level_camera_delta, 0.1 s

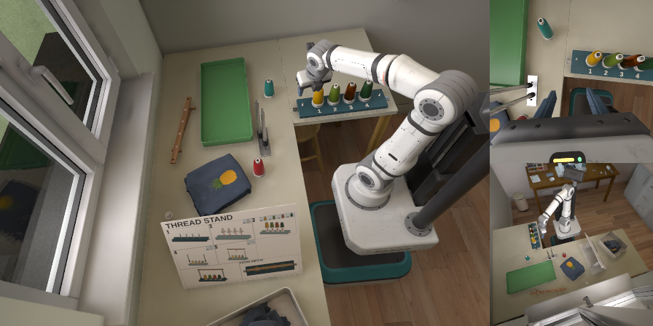R 142 875 822, -8 96 28, 97 0 25, 59. Base. Camera 1907, -9 85 51, 99 11 0

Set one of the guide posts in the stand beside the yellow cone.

R458487480501479501500 B500500500
